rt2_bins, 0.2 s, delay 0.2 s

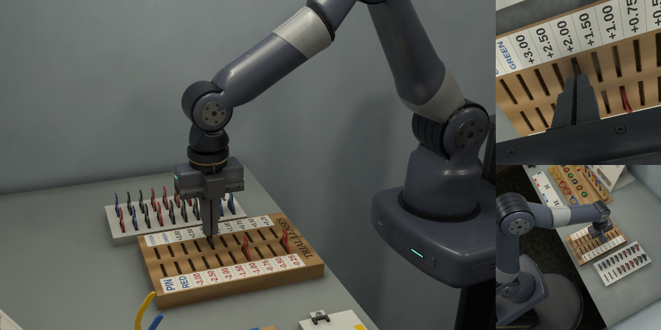R 549 -25 65, 0 0 -100, -100 9 0, 2. Camera 872 857 609, -37 -83 -41, -91 41 0

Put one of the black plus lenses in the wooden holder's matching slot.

0 128 128 128 128 128 128 225
